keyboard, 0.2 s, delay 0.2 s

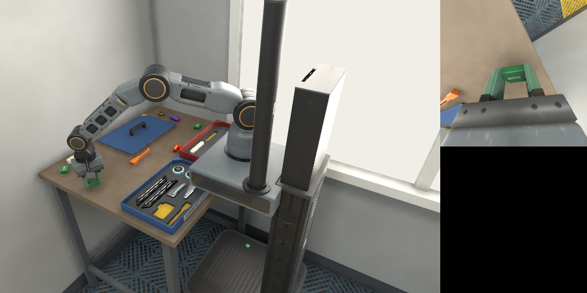R -473 741 886, 0 100 0, -80 0 -60, 39. Base. Camera 1606, 1 55 84, 100 -1 0

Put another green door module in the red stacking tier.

> d17 r9 w46 q1 x10
